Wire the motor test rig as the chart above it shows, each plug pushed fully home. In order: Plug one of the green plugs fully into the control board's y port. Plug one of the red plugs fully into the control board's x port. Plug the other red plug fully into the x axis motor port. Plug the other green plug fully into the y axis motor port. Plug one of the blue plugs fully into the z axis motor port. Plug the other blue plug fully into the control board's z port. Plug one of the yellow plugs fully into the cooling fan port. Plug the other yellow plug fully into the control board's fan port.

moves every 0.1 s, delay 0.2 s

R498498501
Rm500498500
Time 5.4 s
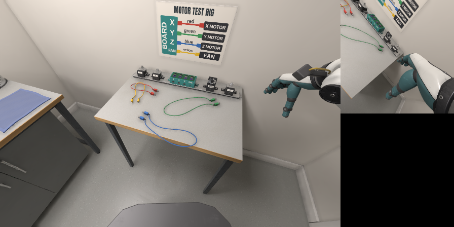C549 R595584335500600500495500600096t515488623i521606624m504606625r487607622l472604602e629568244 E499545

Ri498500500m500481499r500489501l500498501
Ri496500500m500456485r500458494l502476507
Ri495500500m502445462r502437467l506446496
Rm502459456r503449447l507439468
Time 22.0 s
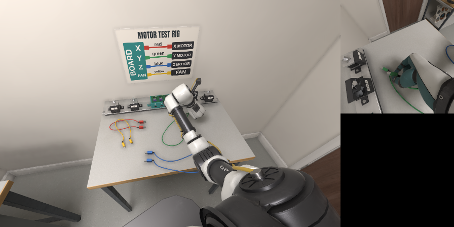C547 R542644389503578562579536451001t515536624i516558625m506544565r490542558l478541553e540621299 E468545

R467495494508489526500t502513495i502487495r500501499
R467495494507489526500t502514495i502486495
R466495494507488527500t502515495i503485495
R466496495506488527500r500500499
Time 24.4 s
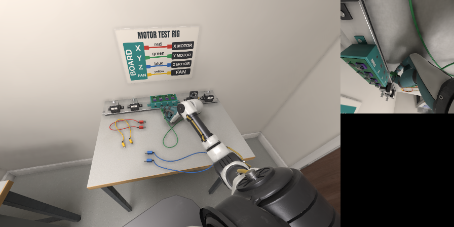C547 R493648392413510549505599489001t517536625i516559626m506545564r490543557l478541551e559622293 E468545

R499499502509497494500t500507498m500499501l501500501
hold
hold
hold
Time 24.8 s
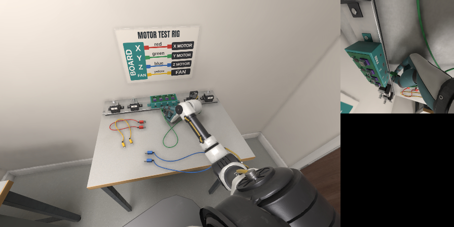C547 R493648393412511547511599498001t517536625i516559626m506545564r490543557l478541552e557623293 E468545

hold
R499499501t500507498i501493498
R499499502
R499498503
R499497503
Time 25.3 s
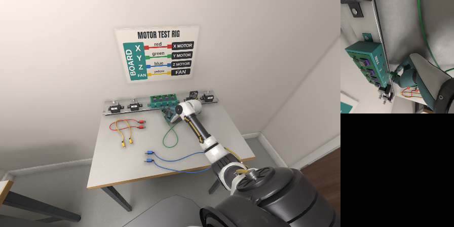C547 R493649393412511547512599499001t517536624i516559626m506544564r490543557l478541552e557623293 E468545

R499498503
R499499503
R499498503
R498497504t501508498i501491497m500501499l500500499
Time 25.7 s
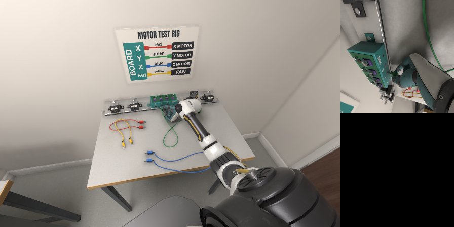C547 R493649395412511547512599499001t516536624i516559626m506544564r490543557l478541552e555622294 E468545

Rt502509497i502489496r500500499
Rt503511496i502488495
Rt504513496i502487495m500500499
Rt504515495i502485495
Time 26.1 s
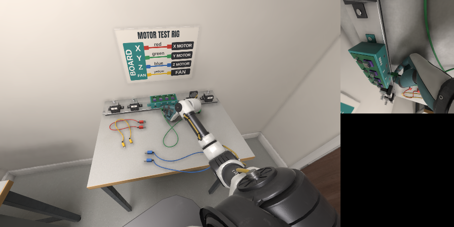C547 R493649396412511547512599498000t514536624i516558625m506545564r490543557l478541551e555622295 E468545

Rt504516494i503484494
R498498500l500501500
R499498496
R500497494t504515495
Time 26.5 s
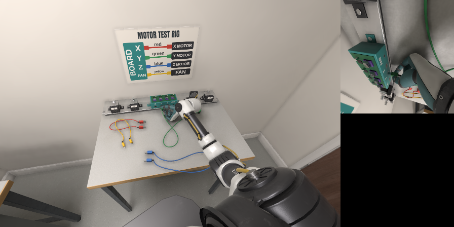C547 R493649396412511547512599498000t514537624i516558625m507545563r490543556l478541551e555622295 E468545

R502497495t503513496i502486495
R502498497t503508498i501491497r500500499
R501499499t502506499i500493498
R500498501t502507498
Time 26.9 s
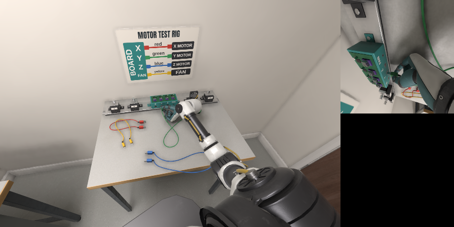C547 R493648394412511547512599499000t515536624i517558625m507545563r490543556l478542551e556622294 E468545

R499498503r500500501
R499498504m500500501l501499500
R498498503
R499498502
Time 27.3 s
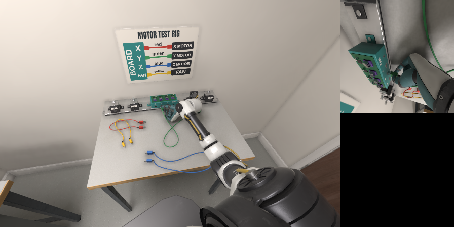C547 R493649395412511547512599499001t516536624i516559626m507545563r490543556l478542551e556622294 E468545

R499498502t502508498i502490497
Rt502510497i502489496m500500499r500500499
Rt502512496i502487495
Rt502513495i502485494l500501500
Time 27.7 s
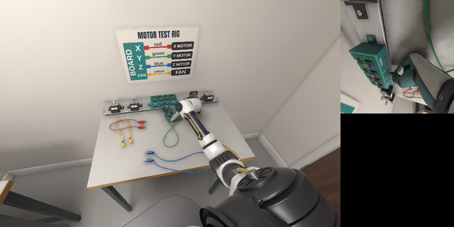C547 R493649396412511547512599498001t515536624i516559626m507545564r490543557l478541551e555622295 E468545

Rt503516494i503483493
R499497502
R499497503
Ri503484494
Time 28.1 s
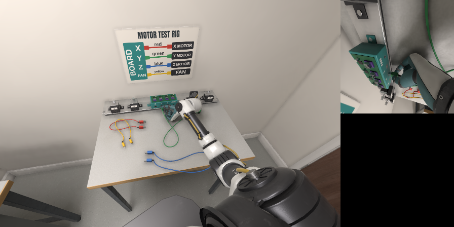C547 R493649396412511547512599498000t515537624i516558625m507545563r490543556l478542551e555622295 E468545

hold
hold
R499497499
R500497495
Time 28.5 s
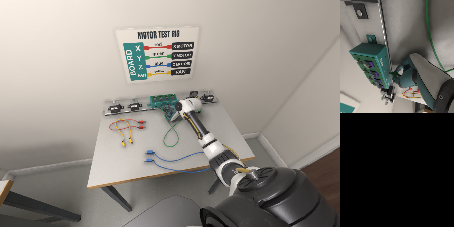C547 R493649397412511547512599498000t515537624i516558625m507545563r490543556l478542551e555621296 E468545

R498497492
R496498492t502512496i502485495
R495498495t502507498i501490497
R497498499t501505499i500492498
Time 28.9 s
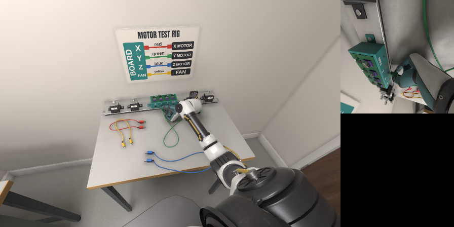C547 R493649395412511547512599499000t516537624i516558625m507545563r490543556l478542551e556622294 E468545

R499498502
R500498503t501507498m500500501
R499498503i501493497
R499497504
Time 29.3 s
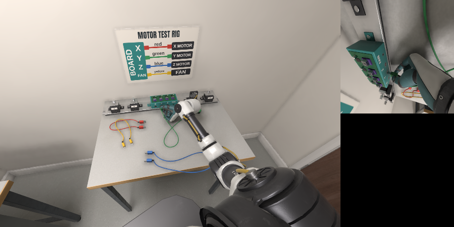C547 R492649395412511547512599499001t516535625i516558626m507545563r490543556l478542551e555622294 E468545

Rt502509497i501491496
Rt503510497i502489496
R498498501t502512496i502487496m500500499
Rt502513496i502486495
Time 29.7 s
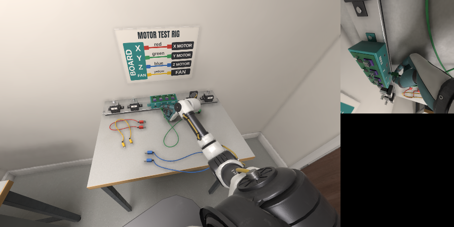C547 R492649396412511547512599499001t516536624i516558625m507545564r490543556l478542551e554622295 E468545

Rt503515495i503484494
Rt503516495
Ri503484494
hold
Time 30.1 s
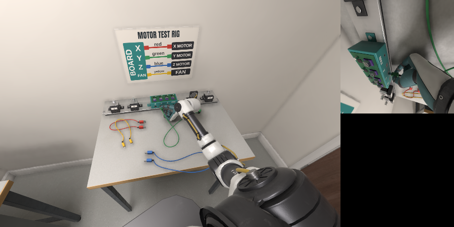C547 R492649396412511547512599498000t515536624i516558625m507545563r490543556l478542551e554622295 E468545

R498498500
R499498498t504513496i502486495
R500497495i502487495
R501498492t503512496
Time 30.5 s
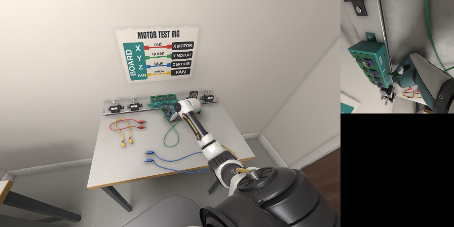C547 R492649396412511547512599499000t515537624i516558625m507545563r490543556l478542551e554622295 E468545

R501498491t501508497i501492497
R500498493t500504499i500495499m500500501
Rm500500502r500499501l501499501
Ri500495499m500499503r500499502l501499502
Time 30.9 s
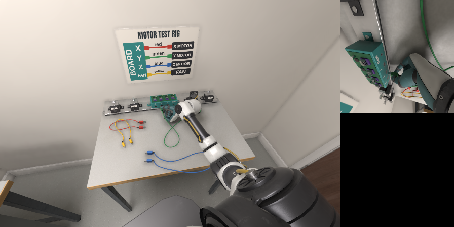C547 R492649393412511547512599499001t517536624i516558625m507545563r490543556l478542551e556623293 E468545

hold
R500498499
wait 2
R501497501497504502500t500507498i501493498r500500501
R502496503494507504500i501493497r499500500
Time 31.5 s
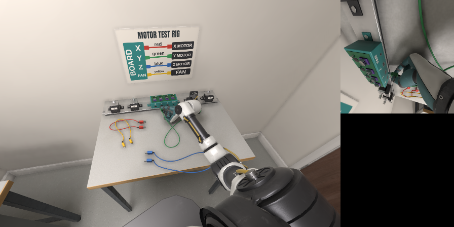C547 R492649393412511547512599499001t517535625i516558626m507544566r490542558l479541553e556623293 E468545

R501496504494506503500t500509497i502492497m500501499r499500499l500500499
R500497504
R499498503
R499499503
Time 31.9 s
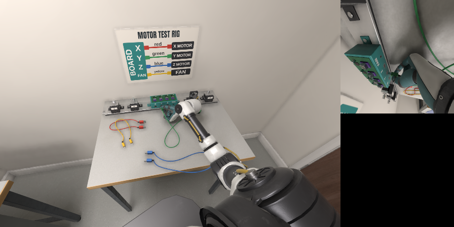C547 R493648395415511552508599492001t516535625i516558625m507544565r490542558l479541553e556622294 E468545

R498498503
R498497504i501490497m500500499r500501499
Rt503510497i501488496
Rt504511497i502486496m500500498l500501499
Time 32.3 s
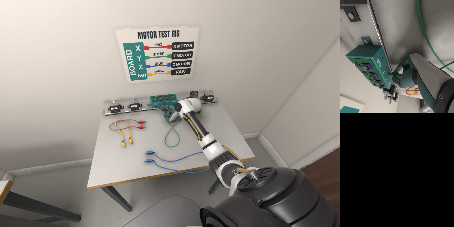C547 R493648396415512552508599491000t514536624i517559625m507545565r490542557l478541552e554622295 E468545

Rt505513496i502484494
Rt505514496i503483494
Rt505516495i503481493r500501499
Ri503482493
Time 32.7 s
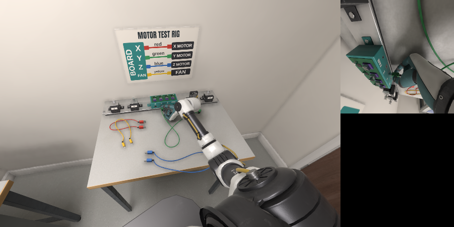C547 R493648397415512552508599491000t514537624i516559626m507545563r490543557l478542551e554622296 E468545

R499497500
R500497496t506516494
R500499494
R500502494
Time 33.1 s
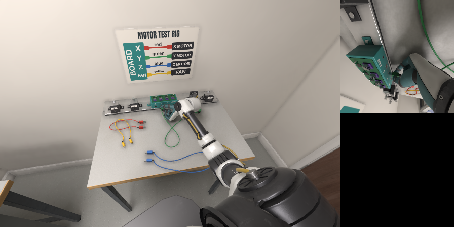C547 R493648397415512552508599491000t514537624i516558626m507545563r490543556l478542551e554622296 E468545

Rt501511496i502487495
R499500499t500507498i501491497
R499499502
R499499503m500500501
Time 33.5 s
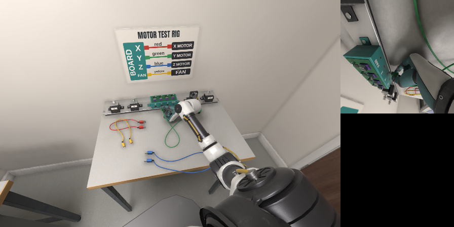C547 R493649395415511552508599491000t517537624i516558625m507545563r490543556l478542551e555622294 E468545

R499498503r500499500
R499498503
R499497503t501510497
Rt502511497i502489497
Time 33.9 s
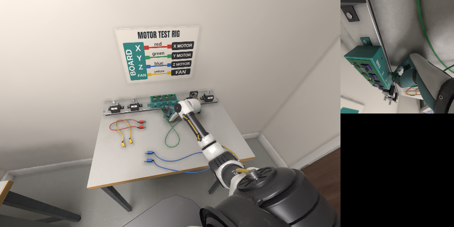C547 R493649396415512552508599491001t516535625i516558625m507545563r490543556l478542551e554622295 E468545

Rt503513496i502487496m500500499r500501500
R499498502t503514496i502485495
Rt503515495i503483494
Rt503517494i503482493
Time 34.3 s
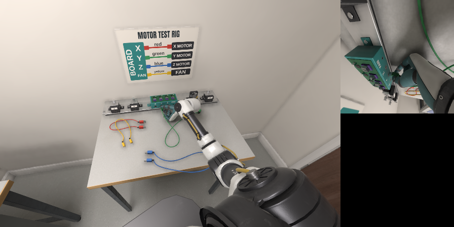C547 R493649397415512552508599491000t515536624i516558626m507545563r490543556l478542551e554622296 E468545

R499498498
R500497495
R503496494
R505496496t502512496i502487495
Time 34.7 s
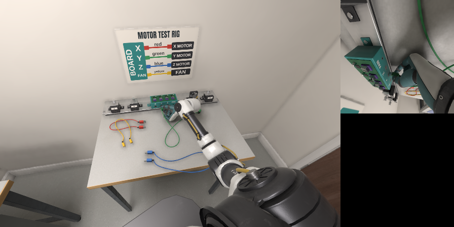C547 R493649396415512552508599491000t516536624i516558626m507545563r490543556l478542551e554622295 E468545

R504496498t501507498i501492497
R501497501
R499498502m500500501
R498498503
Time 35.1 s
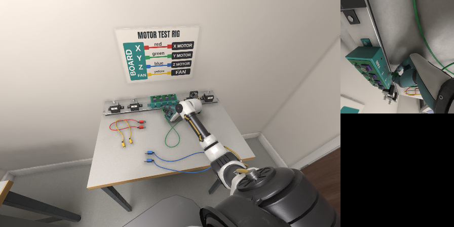C547 R494649395415512552508599491000t516536625i516558626m507545563r490543556l478542551e556622294 E468545

R498498503
R498497503
R499497503t502510497i502489496
Rt503511497i502488496
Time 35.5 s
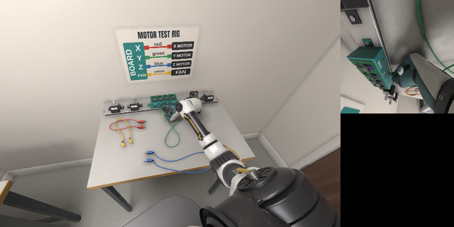C547 R494649396415512552508599491001t515536625i516558625m507545563r490543556l478542551e555622295 E468545

Rt503513496i502486495m500500499
Rt503515495i502485494
Rt503516494i503483493
R499498500t504515495i503484494
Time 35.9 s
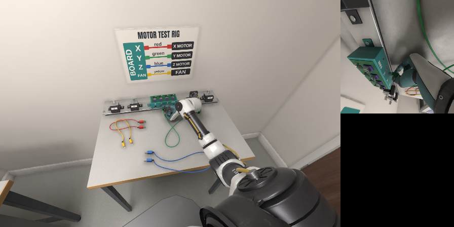C547 R494649397415512552508599491000t515536624i516558625m507545563r490543556l478542551e555621296 E468545

R500497497t504514496i503485495
R500497494t503513496i502486495
R501498492t502512496
R501498492t501508497i501490497
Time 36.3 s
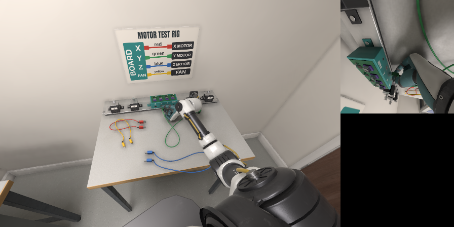C547 R494648396415512552508599491000t516537624i516558625m507545563r490543556l478542551e555622295 E468545

Rt500505498i501494498m499500501
Rm499500502r500499501l501499501
Rm500499503r500499502l501499502
Rr500499502
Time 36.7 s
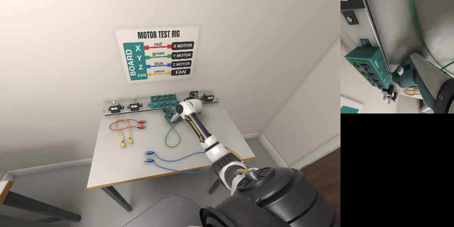C547 R495648394415512552508599491001t516535625i516558625m507545563r490543556l478542551e557622293 E468545

hold
hold
R497498501501498500500t501508498i501492498
R495499504502496499500t501509498
R496499505502496499500m500501499r500500499l500500499
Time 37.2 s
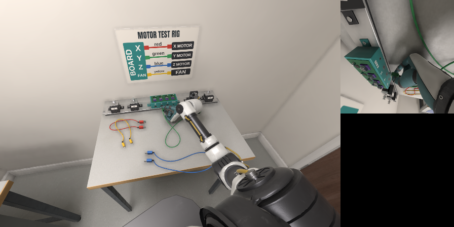C547 R494648394415511552508599491001t516535624i516558625m507544565r490542558l479541553e557622293 E468545

R498499504
R499498503
R499498503
R499498503
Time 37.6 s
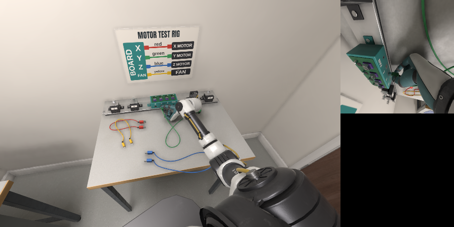C547 R493649396413511548509599494001t516536625i516559626m507545565r490542558l478541552e555621295 E468545

R499497503
R498497503t503509497i502489496m500500499r500501499l500501499
Rt503511496i502487495
Rt503512496i502485495
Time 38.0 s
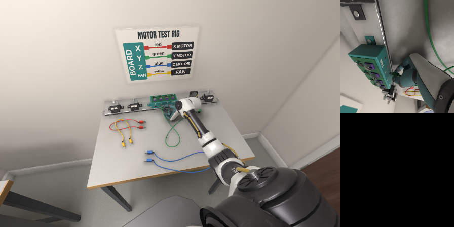C547 R493649397413511548509599493000t515536624i516559626m507545564r490542557l478541552e554621297 E468545

Rt503514495i503484494m500500499r500500499
Rt503516495i503482493
hold
Rt504518493i504480491
R498497503500500500500t504519493i504479491
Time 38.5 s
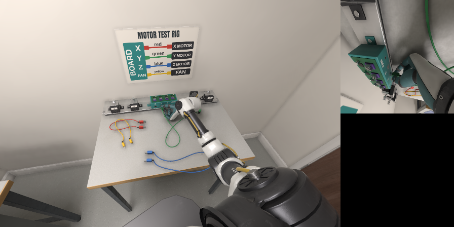C547 R493649397413511548509599493000t515537624i516558626m507545563r490543556l478542551e554621297 E468545

R498497504499500500500
R497496505
R497496506499501500500
R497496507
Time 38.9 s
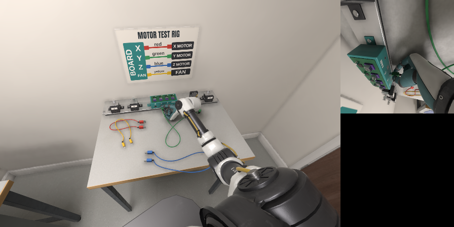C547 R493649398413512548509599492000t516538624i520558626m507545563r490543556l478542551e553621298 E468545

R497496507500501499500t505517494
hold
hold
R496496506501500500500t507515495
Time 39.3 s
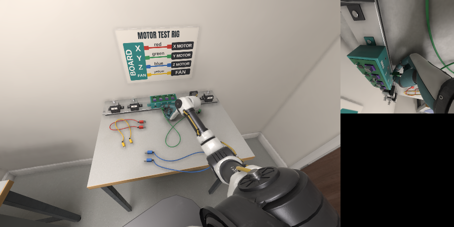C546 R493649398413513548509599490000t514539624i520559626m507545563r490543556l478542551e552620299 E468545

R495496507501500501500t507513496i498481492
R496496507500500504500t507512496i498482493
R496497507499501507500t508511497i500484494
R498499504500501504500t507512496i502486495
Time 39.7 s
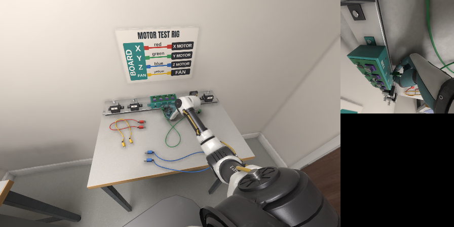C546 R492649399413513548510599490000t514538624i519559626m507545563r490543556l478542551e552620299 E468545

R499499504501500498500
R497497503502500492500i502487495
R495496503502500489500t506512496i502488496
R494495502
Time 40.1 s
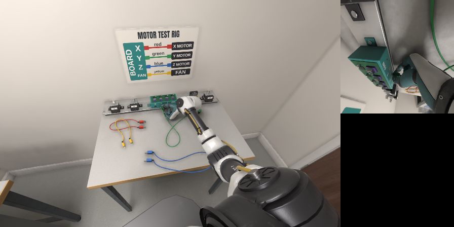C546 R492649399413510548506599489000t515536624i516558625m507545563r490543556l478542551e553619300 E468545

R495495502501500500500
R497497503500501504500t505510497
R498498503500501505500
R498498503
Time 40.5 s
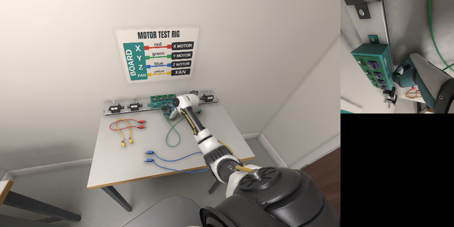C547 R492649399414517548514599491000t516537624i516559626m507545563r490543556l478542551e550620299 E468545

hold
hold
R499498501
R499499499t504508498i502490497
R499499499500500500500t501503499i500497499
